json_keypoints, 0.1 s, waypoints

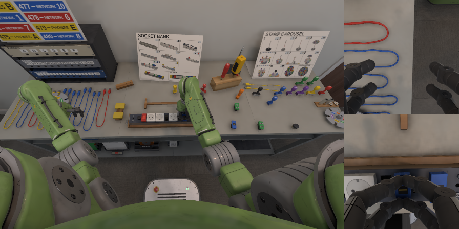R 498 -79 71, 1 0 -100, 0 -100 0, 0, tips 18 -4 146, 18 7 146, -18 7 146, -18 -4 146. L 432 493 126, 0 0 -100, -100 3 0, 74, tips 18 45 146, 18 -45 147, -18 -45 147, -18 45 147. Base. Camera 93 0 795, 49 -1 -87, -2 -100 0
{"right": {"points": [496.6, -79.2, 190.5, 498.1, -68.8, 70.6, 498.1, -88.8, 70.5], "thumb": [17.6, -4.3, 146.3], "index": [18.4, 6.9, 146.2], "middle": [-18.4, 7.3, 145.6], "ring": [-18.4, -4.2, 145.7]}, "left": {"points": [431.9, 492.5, 245.8, 384.9, 494.5, 125.8, 479.1, 491.3, 125.9], "thumb": [18.1, 45.4, 146.3], "index": [18.4, -44.8, 146.5], "middle": [-18.4, -44.9, 146.5], "ring": [-18.4, 44.9, 146.6]}, "base": [0.0, 0.0, 0.000]}

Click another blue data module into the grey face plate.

{"right": {"points": [495.3, -80.3, 174.4, 495.2, -70.6, 54.4, 495.4, -90.6, 54.5], "thumb": [18.7, 16.7, 134.0], "index": [18.4, -23.7, 127.9], "middle": [-18.4, -21.5, 128.5], "ring": [-18.4, 24.2, 127.5]}, "left": {"points": [433.3, 492.4, 245.8, 386.1, 494.5, 125.9, 480.1, 491.3, 125.7], "thumb": [18.0, 44.7, 146.5], "index": [18.4, -44.0, 146.3], "middle": [-18.4, -45.3, 146.5], "ring": [-18.4, 45.3, 146.6]}, "base": [0.1, 0.7, 0.000]}
